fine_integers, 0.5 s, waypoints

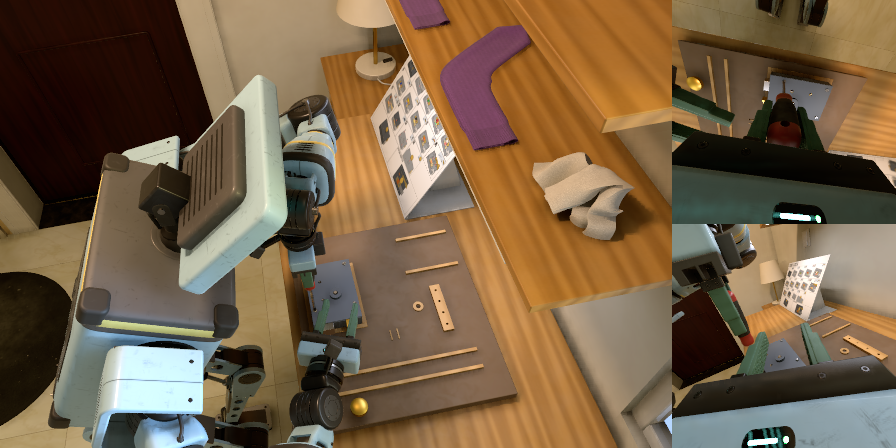R 388 -79 206, 33 94 -6, 94 -33 0, 46. L 332 10 215, 1 1 -100, 1 100 1, 33. Base. Camera 370 -632 1152, 3 63 -78, 99 -14 -7
38755,-7859,20558,-15040,-10622,-14201,4629,33232,953,21510,137,31286,163,3261,0,0,0

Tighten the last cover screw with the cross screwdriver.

38797,-7855,20523,-15042,-10619,-14199,4630,33256,1004,21208,17030,26379,121,2014,1,-3,0
